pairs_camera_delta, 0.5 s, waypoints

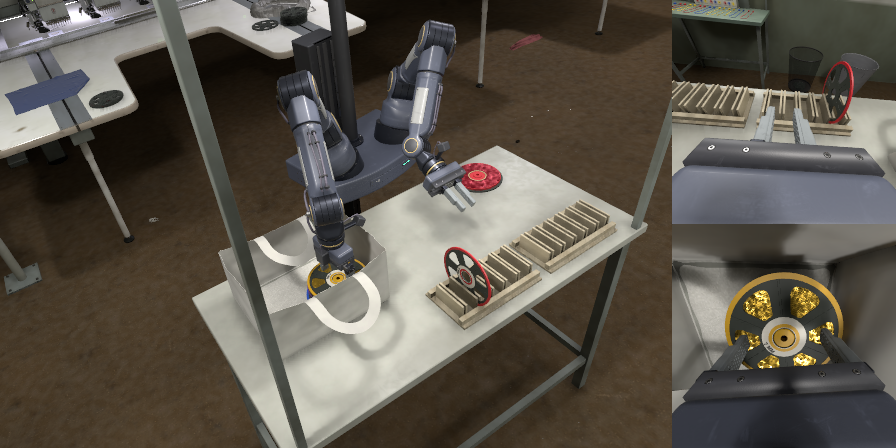R 4 137 1397, 12 76 63, 62 44 -65, 103. L 354 -54 1441, 55 74 -39, -83 43 -36, 26. Base. Camera 1051, -11 -76 -63

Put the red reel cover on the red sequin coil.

R: position x=-6 y=-41 z=-34 rotation rx=-0.1 ry=+0.0 rz=+0.0 | L: position x=-82 y=+76 z=-46 rotation rx=+0.3 ry=+0.1 rz=+0.4 | base forward=+0 left=+1 turn_left=+0.0
